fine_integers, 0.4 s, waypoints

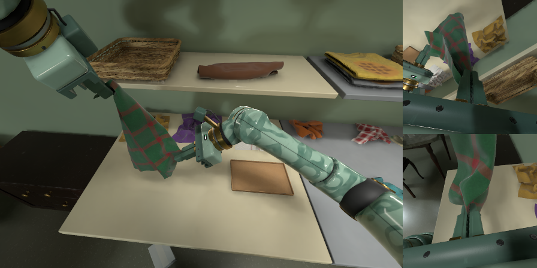R 396 96 1038, -9 81 -58, 99 15 6, 2. L 382 217 1252, 50 0 -87, 64 67 37, 2. Base. Head 6 46. Camera 136 8 1406, 69 7 -72, 10 -100 0
39643,9642,103807,-14837,-17933,-8348,216,38183,21741,125216,10697,24229,2850,227,0,0,0,981,7999

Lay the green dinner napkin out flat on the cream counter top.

41834,7555,108448,-18520,-20941,-7321,0,41259,27148,120090,11995,24282,2852,505,-2,-1,0,985,8005
